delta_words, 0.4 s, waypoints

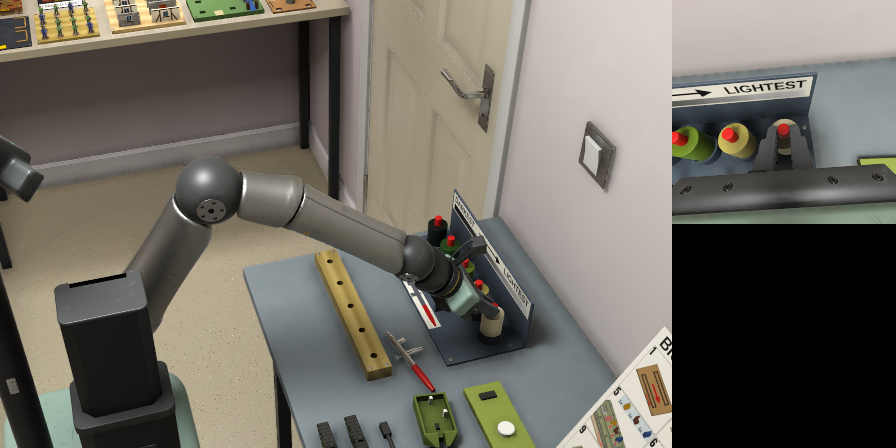R 284 1156 1177, 68 70 21, 30 0 -95, 13. Base. Camera 1241, 1 63 77, 100 -1 0

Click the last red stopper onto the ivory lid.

R right 0 tipaway 0 open 15 B500500500
